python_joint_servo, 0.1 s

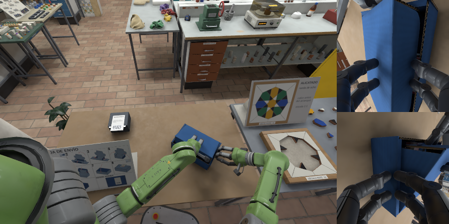R joints 25 -31 71 43 80 -109 -65, 455 -179 82, 24 67 -70, 22 66 71, 3, tips 18 -9 147, 18 9 146, -18 10 147, -18 -10 147. L joints -38 -37 61 75 11 -76 39, 458 -45 114, 54 -22 -81, -75 30 -59, 49, tips 18 35 147, 18 -30 146, -18 -30 146, -18 36 147. Torso joints 792. Base. Camera 103 16 832, 60 14 -78, 22 -97 0
right.servo_j([0.443, -0.538, 1.238, 0.758, 1.400, -1.898, -1.129])
right.gripper.move(0.003)
right.move_thumb(0.018, -0.009, 0.147)
right.move_index(0.018, 0.009, 0.146)
right.move_middle(-0.018, 0.010, 0.147)
right.move_ring(-0.018, -0.010, 0.147)
left.servo_j([-0.662, -0.649, 1.062, 1.317, 0.194, -1.333, 0.686])
left.gripper.move(0.049)
left.move_thumb(0.018, 0.035, 0.147)
left.move_index(0.018, -0.030, 0.146)
left.move_middle(-0.018, -0.030, 0.146)
left.move_ring(-0.018, 0.036, 0.147)
torso.move(0.792)
base.move(0.000, 0.000, 0.000)

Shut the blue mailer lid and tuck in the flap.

right.servo_j([0.433, -0.528, 1.225, 0.746, 1.385, -1.894, -1.125])
right.gripper.move(0.002)
right.move_thumb(0.018, -0.010, 0.147)
right.move_index(0.018, 0.009, 0.147)
right.move_middle(-0.018, -0.004, 0.143)
right.move_ring(-0.018, -0.010, 0.146)
left.servo_j([-0.664, -0.648, 1.049, 1.316, 0.180, -1.309, 0.684])
left.gripper.move(0.047)
left.move_thumb(0.019, 0.032, 0.146)
left.move_index(0.018, -0.032, 0.146)
left.move_ring(-0.018, 0.034, 0.147)
